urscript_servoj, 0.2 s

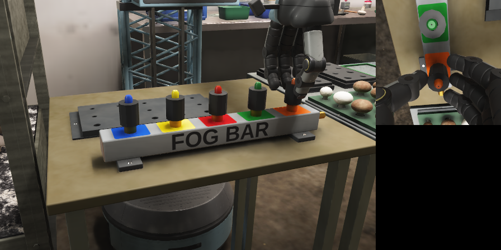R joints -27 53 -33 87 34 50 167, 812 74 109, 0 0 -100, -100 8 0, 31, tips 0 -28 176, 30 21 177, 0 27 179, -30 20 177. Torso joints 603. Camera 1384 -299 293, -89 25 -39, 27 96 0
servoj([-0.4666, 0.9274, -0.5732, 1.5183, 0.5957, 0.8798, 2.9092])
rq_move(203)
set_thumb([0.000, -0.028, 0.176])
set_index([0.030, 0.021, 0.177])
set_middle([0.000, 0.027, 0.179])
set_ring([-0.030, 0.020, 0.177])
set_torso([0.603])

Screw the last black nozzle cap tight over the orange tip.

rq_move(186)
set_thumb([0.000, -0.035, 0.176])
set_index([0.030, 0.029, 0.178])
set_middle([0.000, 0.032, 0.179])
set_ring([-0.030, 0.029, 0.178])
